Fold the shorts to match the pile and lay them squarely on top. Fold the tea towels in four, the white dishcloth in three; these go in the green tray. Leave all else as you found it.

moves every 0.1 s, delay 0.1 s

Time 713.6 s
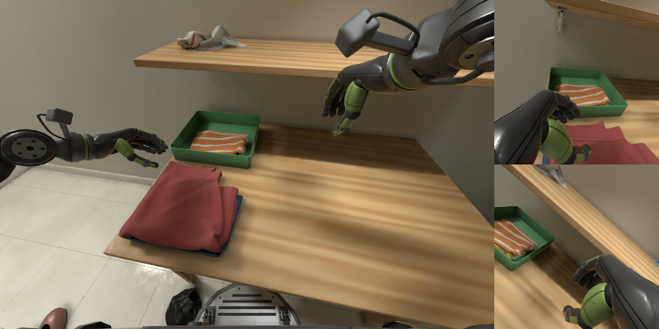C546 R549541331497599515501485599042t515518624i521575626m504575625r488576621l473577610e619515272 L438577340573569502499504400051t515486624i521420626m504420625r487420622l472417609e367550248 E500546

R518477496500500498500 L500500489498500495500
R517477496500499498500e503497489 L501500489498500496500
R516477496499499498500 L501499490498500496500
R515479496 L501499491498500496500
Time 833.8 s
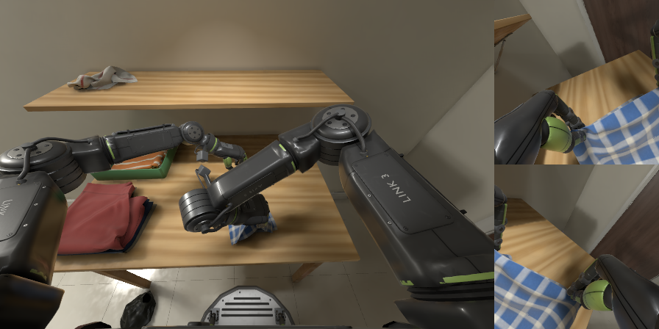C546 R506611317510597521593484534000t512546624i522547625m503555625r488547622l472549609e542540317 L492611357520598492407517466000t514464625i520450625m505447624r488453621l472451609e403555306 E500546

R497483508505489493500e490480495 L483484499504488494500
R497485508505488493500e489482494 L481484499504488493500
R496486508505488494500e491482494 L480486499504489493500
R494487507504489494500 L480487499504489494500
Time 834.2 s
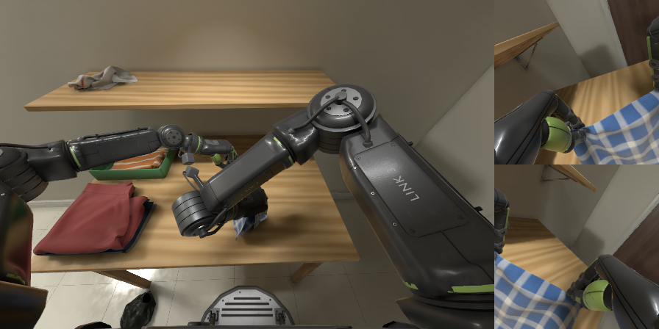C546 R504605321515594530583472548000t512546624i522547625m503555625r488547622l472549609e538532314 L483605357531595502417528452000t514464625i520450625m505447624r488453621l472451609e392552298 E500546

R493488507504490494500 L481488498504489494500
R493489507504490494500 L480489498504490494500
R493491507504490494500 L480491498503491495500
R492492506504491495500 L481492498503491495500
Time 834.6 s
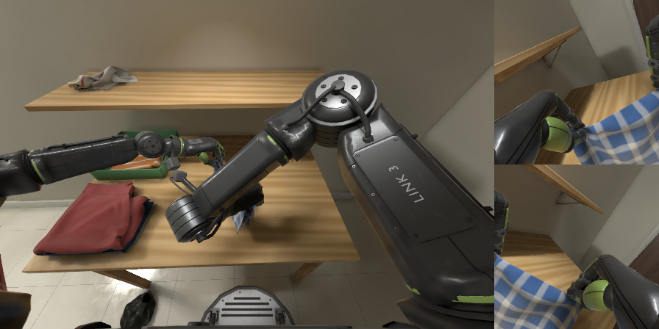C546 R501600325519591538571461559000t512546624i522547625m503555625r488547622l472549609e534528312 L474600357538591513429538441000t514464625i520450625m505447624r488453621l472451609e384551288 E500546

R492493506504491496500 L482493498504491495500
R493495506503491496500 L481495498503491495500
R493496505503493496500e494500498 L483495498502493496500e490496484
R496497502502496497500e497502500 L491497498502496498500e495496491
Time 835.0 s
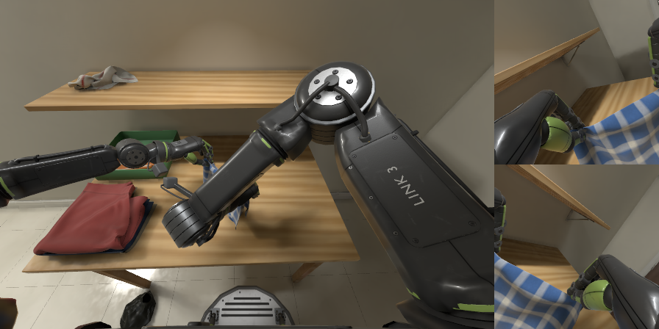C546 R497598328519587544561454565000t512546624i522547625m503555625r488547622l472549609e531526311 L466598357543588523440546435000t514464625i520450625m505447624r488453621l472451609e379549280 E500546

hold
L502499499
hold
R501499499
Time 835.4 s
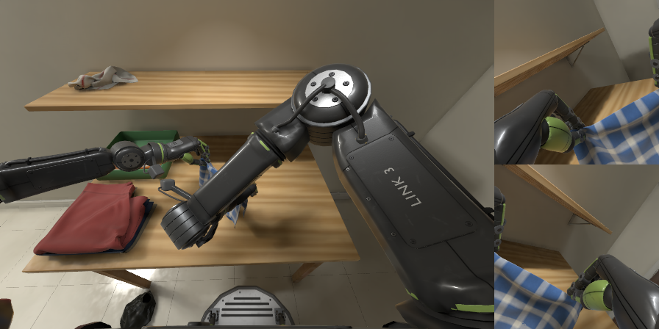C546 R497598328520587545559453565000t512546624i522547625m503555625r488547622l472549609e531526311 L465598357543587524441547435000t514464625i520450625m505447624r488453621l472451609e378549280 E500546

hold
hold
hold
hold
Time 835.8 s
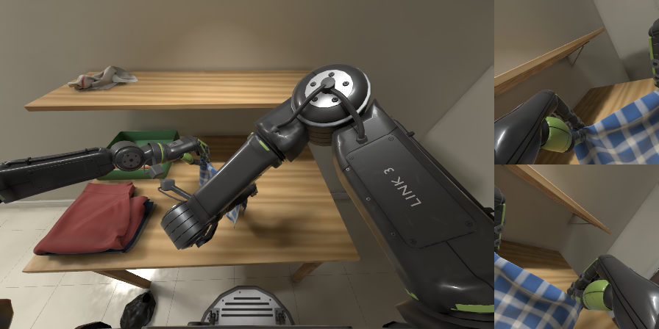C546 R497598328520587545559453565000t512546624i522547625m503555625r488547622l472549609e531526311 L465598357543587524441547435000t514464625i520450625m505447624r488453621l472451609e378549280 E500546

R499498504502497499500 L496499500502496500500e497499497
R496496508504494498500e499501500 L492497500504493498500e495499492
R494496509505492498500e500503501 L492495498505493497500
R494496510505492498500e502504502 L492496498505493497500
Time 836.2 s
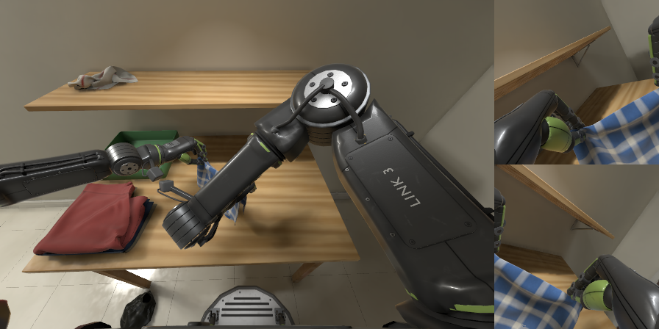C546 R495597332518584550553448567000t512546624i522547625m503555625r488547622l472549609e531527311 L462597358543585531447552433000t514464625i520450625m505447624r488453621l472451609e376551276 E500546

R494496512505491498500e502505502 L489497499505492497500
R494496513506491497500e503504503 L487496500506491497500
R494496513507490497500e503505503 L487495500507490497500
R493496514507489497500e504505503 L485495501507489497500
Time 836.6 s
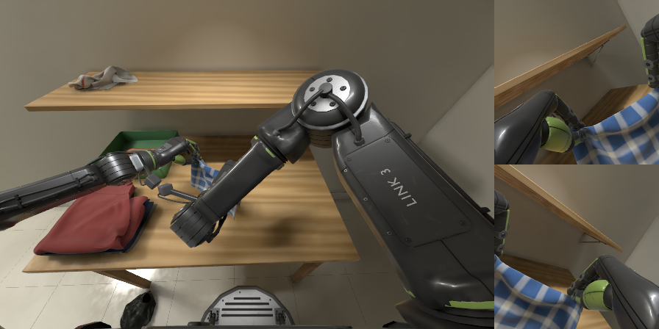C546 R492595338514579560541440569000t512546624i522547625m503555625r488547622l472549609e532529312 L456596359541580544459560431000t514464625i520450625m505447624r488453621l472451609e374564267 E500546

R493496514507489497500e505505503 L485495501507489497500
R493495514507489497500e507507504 L486495501507489497500
R493496514507490497500e507506504 L487496501507490497500
R494496514507490498500e508506504 L488496501506490497500
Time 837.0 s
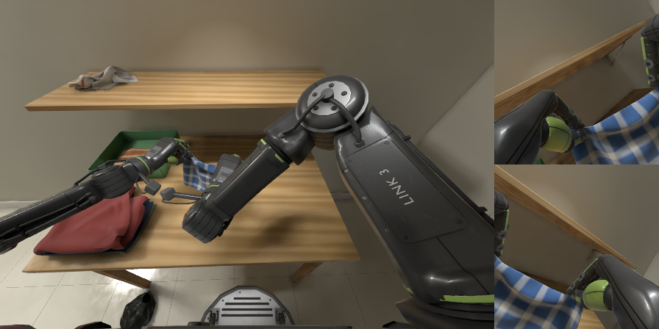C546 R488594346508572569526431568000t512546624i521547625m503556625r488547622l472549609e535531314 L449594360537572558473568432000t514464625i520450625m505447624r488453621l472451609e373573260 E500546

R494496513506490498500e509507504 L488496500506490497500
R495496511505491498500e509507504 L489496500506491498500
R495496510505492498500e507505503 L491496500505492498500
R496496509505493498500e505503502 L491496501505493498500
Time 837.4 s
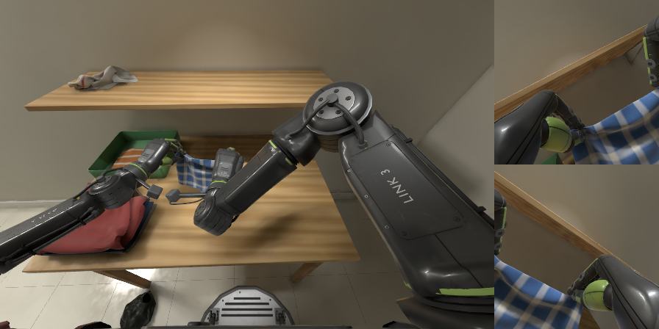C546 R485592352500566575515425565000t512546624i521547625m503556626r488547622l472549609e539533315 L444592361531566569485575435000t514464625i520450625m505447624r488453621l472451609e374579255 E500546

R498498506503496499500e503502501 L494498500503496499500
hold
hold
hold
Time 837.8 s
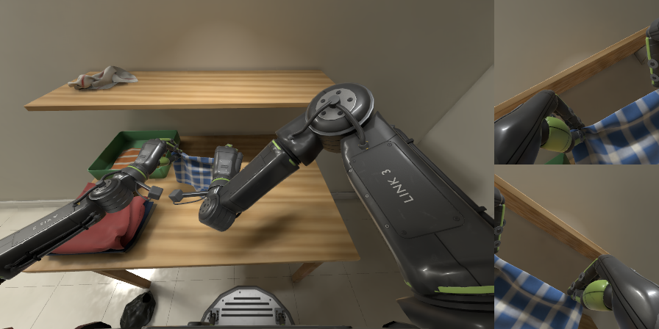C546 R484592353498564577511424563000t512546624i522547625m503556626r488547622l472549609e540534315 L442592361529564572488577437000t514464625i520450625m505447624r488453621l472451609e375581254 E500546

hold
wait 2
R502499499
hold
hold
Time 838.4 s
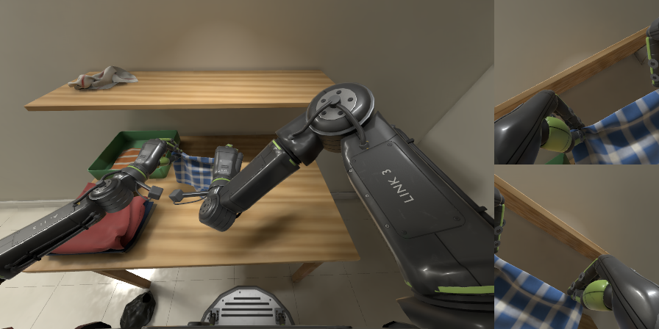C546 R484592353498564577512424563000t512546624i522547625m503556626r488547622l472549609e540534315 L442592361529564572488576437000t514464625i520450625m505447624r488453621l472451609e375581254 E500546

hold
R501498499
hold
Re501501500 L501498499e499501501
Le499502502
R501498499e502503499 Le498502502
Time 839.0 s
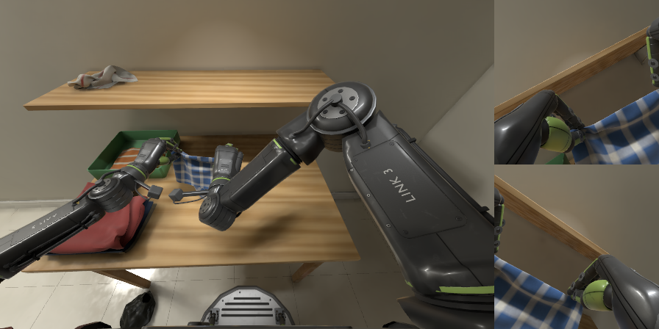C546 R484590353498564577512424564000t512546624i522547625m503556626r488547622l472549609e541533315 L442590361529564571489576437000t514464625i520450625m505447624r488453621l472451609e374580254 E500546

Re503503498 Le497503503
Re504504498 Le497504503
Re504505498 Le497505503
Re504505497 L501497499e497506503
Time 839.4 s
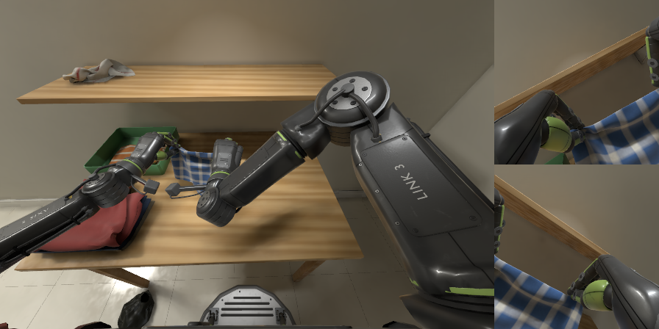C546 R484584354498564577512424563000t512546624i522547625m503556626r488547622l472549609e542528315 L442584361529564572488577437000t514464625i520450625m505447624r488453621l472451609e373576256 E500546

Re505507497 Le497507503
Re505507497 Le497507503
Re505506496 Le497508503
Re505507496 Le498509503
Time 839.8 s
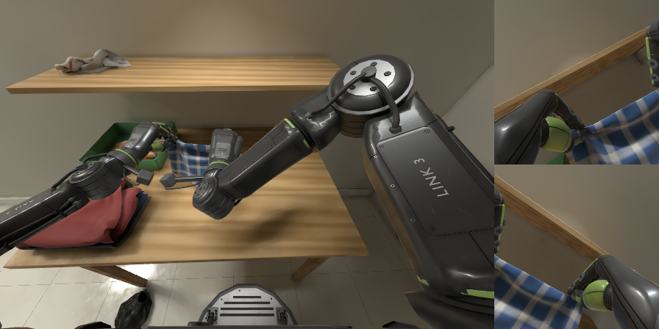C546 R484575354498564577512424563000t512546624i522547625m503556626r488547622l472549609e545523313 L442576361529564572489576437000t514464625i520450625m505447624r488453621l472451609e372571257 E500546

R501499498e505508496 Le498509503
Re505508495 Le498510503
Re506509495 L501499499e499512503
Re505508496 L501499499e499512503
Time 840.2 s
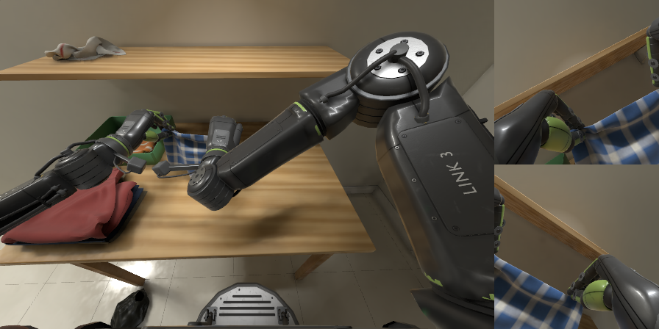C546 R484566354498564577512424563000t512546624i521547625m503556626r488547622l472549609e548517311 L442566361529564572489576437000t514464625i520450625m505447624r488453621l472451609e371567259 E500546

Re504507496 Le499510502
Re503506497 Le500508502
R501500499e502505498 Le500507501
Re501504498 L501499499e500504501
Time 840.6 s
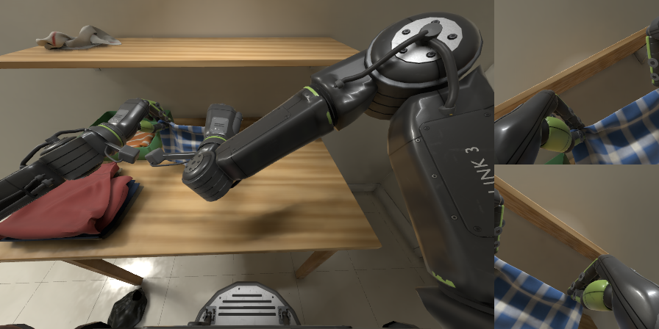C546 R484560354498564577512424563000t512546624i521547625m503556626r488547622l472549609e549514310 L442560361529564572489576437000t514464625i520450625m505447624r488453621l472451609e371565260 E500546

hold
hold
hold
hold
hold
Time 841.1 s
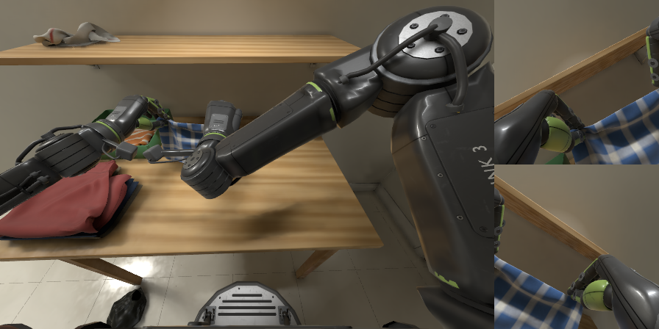C546 R484559354498564577512424563000t512546624i521547625m503556626r488547622l472549609e550513309 L442559361529564572489576437000t514464625i520450625m505447624r488453621l472451609e371564260 E500546

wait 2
B500501500
B502506503
B506515507
B509525511
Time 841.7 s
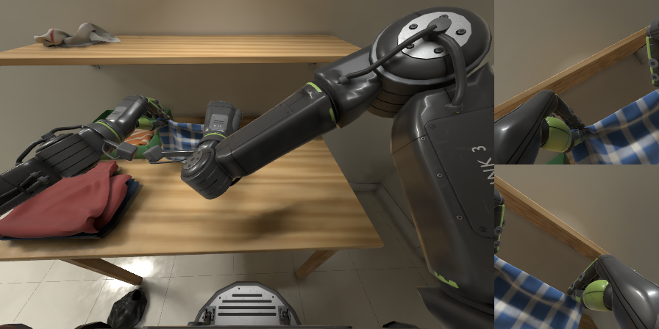C546 R484559354498563577512423563000t512546624i521547625m503556626r488547622l472549609e547513311 L441559361529564572488577437000t514464625i520450625m505447624r488453621l472451609e368564260 E500546

B512535514
B514543518
B516549521
B518553523
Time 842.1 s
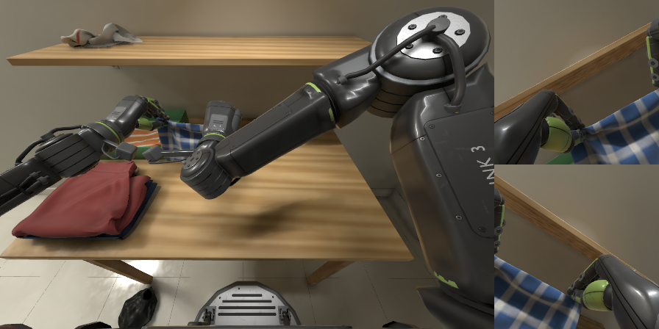C546 R484559354498564577512424563000t512546624i521547625m503556626r488547622l472549609e545513311 L441559361529564572489576437000t514464625i520450625m505447624r488453621l472451609e367564260 E500546

B519556524
B519557525
B519557525
B518553523
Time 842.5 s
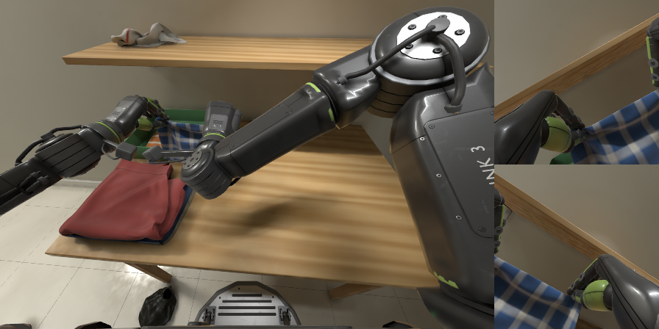C546 R484559354498564577512424563000t512546624i521547625m503556626r488547622l472549609e545513311 L441560361529564572489576436000t514464625i520450625m505447624r488453621l472451609e367564260 E500546

B516548520
B514542518
B511534515
B509525511
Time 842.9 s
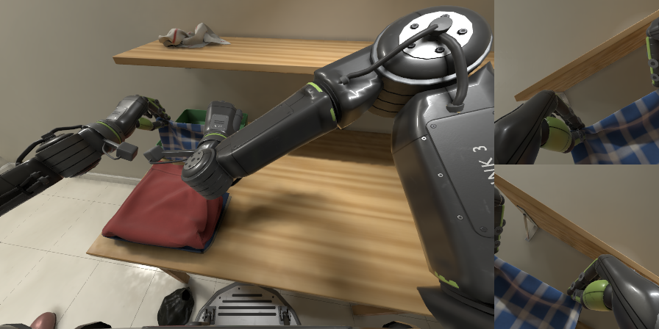C546 R485559353498564577512424563000t512546624i521547625m503556626r488547622l472549609e549513310 L442560361529564572489576437000t514464625i520450625m505447624r488453621l472451609e370564260 E500546

B505515506
hold
hold
hold
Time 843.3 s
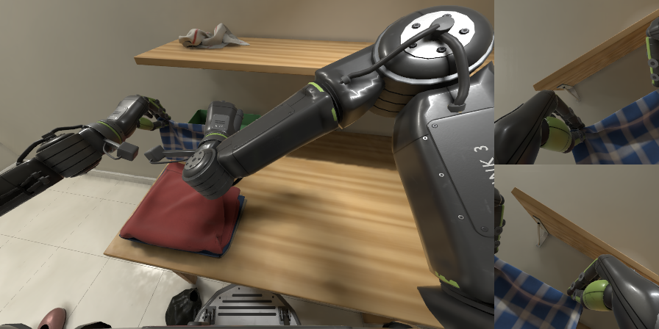C546 R485559353498564577512424563000t512546624i521547625m503556626r488547622l472549609e551513309 L443560361529564571489576437000t514464625i520450625m505447624r488453621l472451609e372564260 E500546

hold
hold
hold
hold
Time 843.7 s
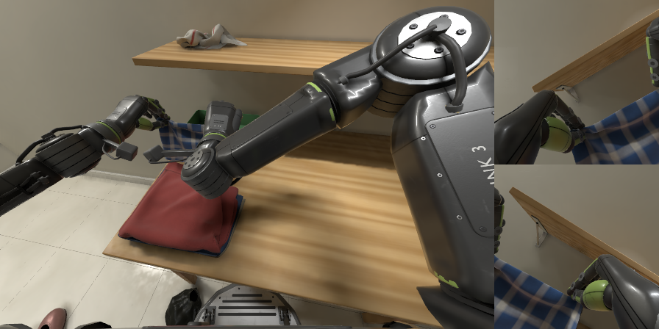C546 R484559354498564577512424563000t512546624i521547625m503556626r488547622l472549609e550513309 L442560361529564572489576437000t514464625i520450625m505447624r488453621l472451609e371564260 E500546

hold
hold
hold
hold
